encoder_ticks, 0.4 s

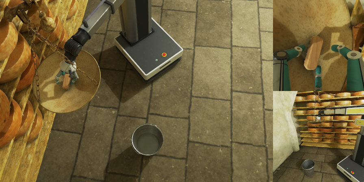R joints 70 160 195 -10 -58 72, 337 -880 1081, 4 -55 -84, -76 -56 33, 80, tips 0 -48 146, 41 24 147, -42 24 147. Torso joints 807. Camera 1155 -863 2384, -35 20 -92, 60 80 -5
2840,160,195,1929,1386,2872,80,0,-48,146,41,24,147,-42,24,147,807

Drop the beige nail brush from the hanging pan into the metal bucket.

2841,172,206,1945,1348,2865,71,0,-43,146,38,21,147,-38,21,147,807
